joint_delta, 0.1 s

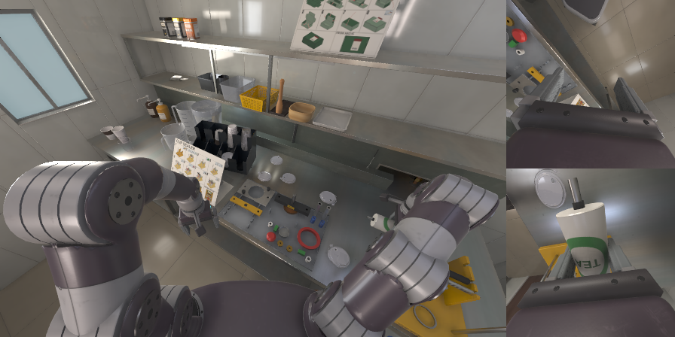R joints 52 43 13 77 -1 48 70, 357 -569 221, -1 0 -100, 86 -51 -1, 57. L joints 0 -4 23 126 0 35 16, 322 186 296, 1 0 -100, -28 96 0, 94. Torso joints 851. Base. Camera 25 -1 882, 72 0 -69, 0 -100 0

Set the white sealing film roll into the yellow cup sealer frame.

R502501499498501502497494 L497498500502499500504500 B499496500
